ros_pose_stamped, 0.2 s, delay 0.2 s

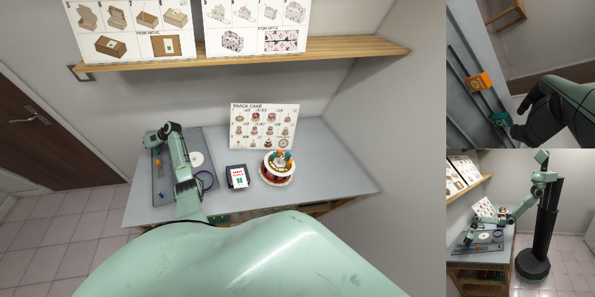R 802 -142 890, 53 -14 -84, 37 93 8, 12, tips 19 34 148, 21 78 150, 8 53 89, -13 49 80. Base. Head -43 52. Camera 86 -51 1611, 45 -42 -79, -68 -73 0
pose: {position: {x: 0.8024, y: -0.1424, z: 0.8897}, orientation: {x: 0.193, y: 0.939, z: -0.015, w: 0.284}}
gripper: {position: 0.0117}
thumb: {thumb_x: 0.0193, thumb_y: 0.0345, thumb_z: 0.1484}
index: {index_x: 0.0207, index_y: 0.0778, index_z: 0.1496}
middle: {middle_x: 0.0079, middle_y: 0.0527, middle_z: 0.0895}
ring: {ring_x: -0.0134, ring_y: 0.0487, ring_z: 0.0797}
base: {forward: 0.0000, left: 0.0000, turn_left: 0.000}
head: {pan: -0.749, tilt: 0.906}

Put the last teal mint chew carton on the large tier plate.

pose: {position: {x: 0.8070, y: -0.1403, z: 0.8906}, orientation: {x: 0.194, y: 0.938, z: -0.014, w: 0.288}}
gripper: {position: 0.0122}
thumb: {thumb_x: 0.0194, thumb_y: 0.0341, thumb_z: 0.1483}
index: {index_x: 0.0206, index_y: 0.0781, index_z: 0.1497}
middle: {middle_x: 0.0078, middle_y: 0.0528, middle_z: 0.0891}
ring: {ring_x: -0.0134, ring_y: 0.0489, ring_z: 0.0791}
base: {forward: 0.0000, left: 0.0001, turn_left: 0.000}
